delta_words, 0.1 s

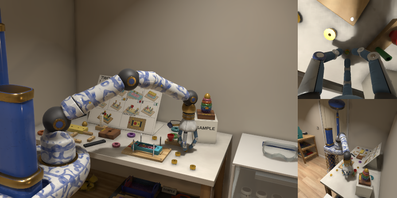R 212 679 1453, 0 100 0, 34 0 94, 26, tips 0 -22 146, 19 11 147, -18 10 147. Base. Camera 708, 1 29 96, 100 -4 0

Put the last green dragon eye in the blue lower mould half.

R down 11 tipaway 0 open 1t500500500i500500500m500500500 B500500500
